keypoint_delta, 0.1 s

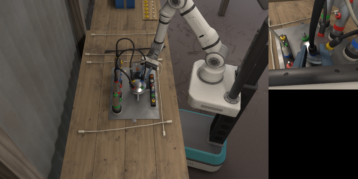R 58 1110 1009, -41 38 -83, -91 -14 38, 28. Base. Camera 2057, 0 77 63, 100 0 0

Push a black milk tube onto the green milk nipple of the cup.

R503499504499500501499500501 B500500500
